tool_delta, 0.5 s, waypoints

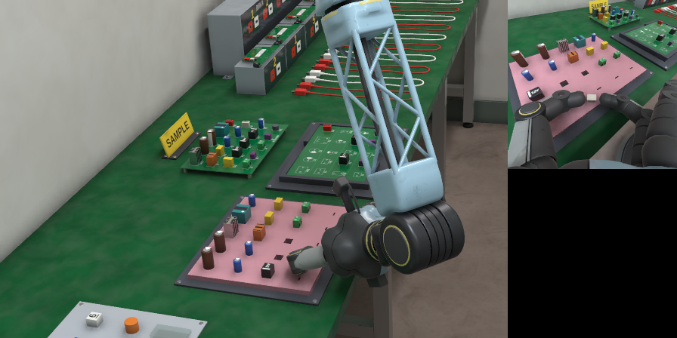R 40 728 1141, -45 50 74, 85 0 52, 22, tips 0 -24 158, 30 122 159, 0 22 160, -30 124 157. Camera 736, -4 45 89, 100 9 0

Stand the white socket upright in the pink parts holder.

R500500500500500500490t500505500i500503498m500495500r500500501
